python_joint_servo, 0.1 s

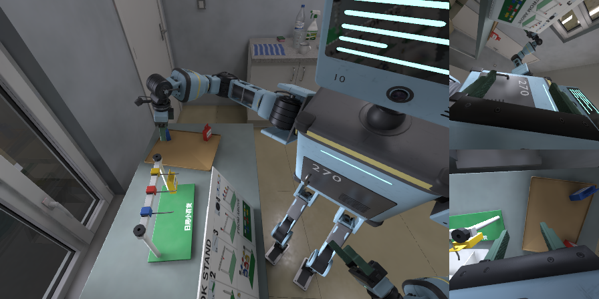R joints 135 105 -96 101 -98 100 33, 314 -652 227, 13 -9 -99, -62 -78 -1, 65. L joints 3 34 -17 123 -49 67 19, 234 85 135, -12 -95 28, 42 21 88, 110. Torso joints 448. Base. Camera 614 -8 773, -51 -49 -71, -67 74 -3
right.servo_j([2.364, 1.840, -1.670, 1.766, -1.706, 1.745, 0.575])
right.gripper.move(0.065)
left.servo_j([0.054, 0.588, -0.297, 2.152, -0.859, 1.169, 0.330])
left.gripper.move(0.110)
torso.move(0.448)
base.move(0.000, 0.000, 0.000)

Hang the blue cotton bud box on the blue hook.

right.servo_j([2.353, 1.870, -1.684, 1.593, -1.722, 1.718, 0.266])
right.gripper.move(0.068)
